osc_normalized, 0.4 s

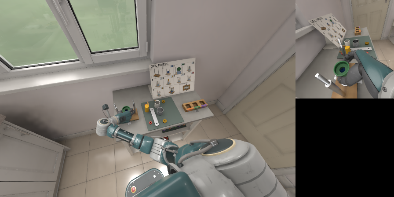R 546 -70 104, 73 -22 -64, -30 -95 0, 53, tips 15 13 124, 24 81 125, 6 80 125, -10 43 56, -22 42 51. Base. Head -26 51. Camera 121 -35 736, 56 -28 -78, -44 -90 0

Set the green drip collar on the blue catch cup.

[-0.004, 0.003, -0.078, -0.005, -0.011, -0.001, 0.21, 0.000, 0.000, 0.000, 0.000, 0.000, 0.000, 0.000, 0.000, 0.000, 0.000, 0.000, 0.000, 0.000, 0.000, 0.000, 0.000, 0.000, 0.000, 0.000, 0.000]
